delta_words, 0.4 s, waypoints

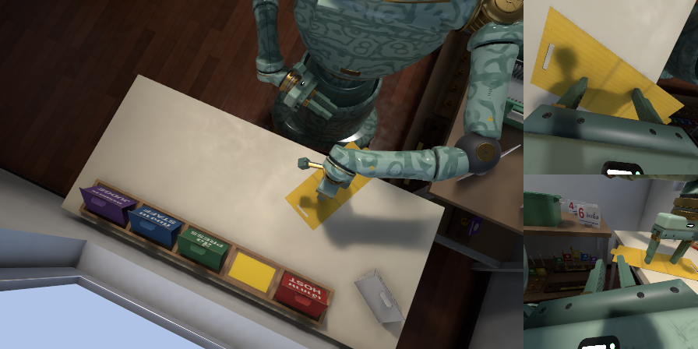R 194 1001 419, 80 12 -59, -53 -32 -79, 24. L 190 1048 223, 1 100 -1, 47 0 88, 79. Base. Camera 1062, 0 97 23, 100 0 0

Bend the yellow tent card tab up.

R right 2 down 8 near 3 tipleft 2 L left 7 down 3 away 12 ccw 3 open 1 B500500501
